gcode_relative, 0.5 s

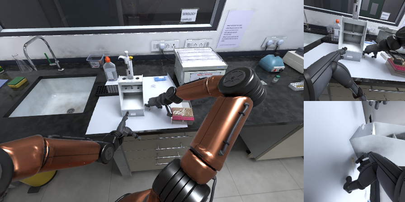R 383 -496 5, 24 -34 -91, 84 54 2, 30, tips 13 10 91, 13 69 92, 5 37 63, -9 33 55. L 324 -296 81, -34 -78 -53, -92 40 0, 81, tips -3 22 95, 23 -124 78, 3 -129 86, -14 -117 87. Camera 33 -63 613, 46 -54 -70, -76 -65 0

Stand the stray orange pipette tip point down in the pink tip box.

T1 G91 G1 X0.5 Y-0.6 Z-6.7
